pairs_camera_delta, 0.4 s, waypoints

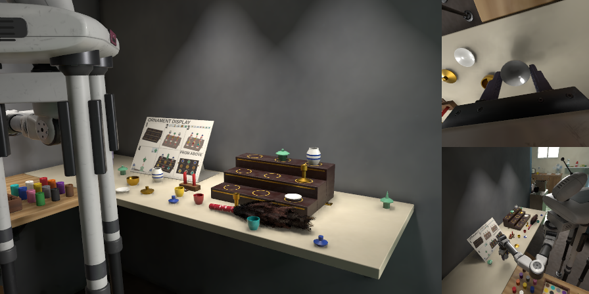R -514 66 1651, 2 98 20, -82 -10 57, 57. Base. Camera 485, -2 -98 -20

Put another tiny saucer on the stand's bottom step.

position x=+16 y=-36 z=-8 rotation rx=-0.1 ry=+0.0 rz=+0.1 grip=-10 | base forward=+0 left=+0 turn_left=+0.0
